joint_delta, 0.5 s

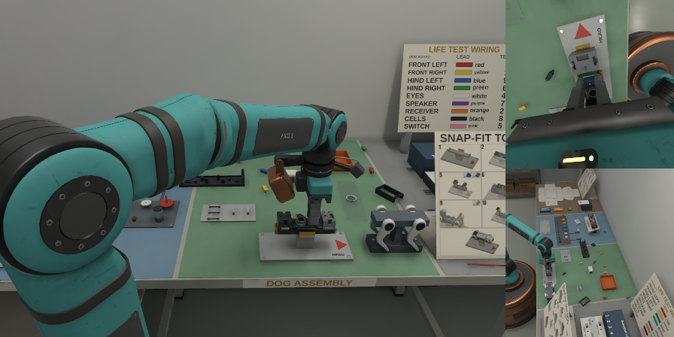R joints 22 -9 116 0 73 -129, 516 -181 95, 0 0 -100, -95 -31 0, 19. Camera -208 -238 616, 84 24 -48, 27 -96 0

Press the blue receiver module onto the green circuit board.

R500500501500499500490
